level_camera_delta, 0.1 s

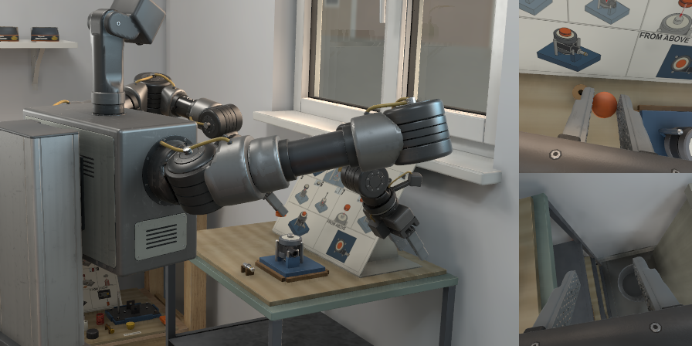R 328 484 1543, 55 79 29, 46 0 -89, 60. L 65 506 1928, 62 76 21, 33 0 -94, 27. Base. Camera 631, 0 21 98, 100 -2 0

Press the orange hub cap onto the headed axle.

R500500500 L517493446500501500489 B500500500
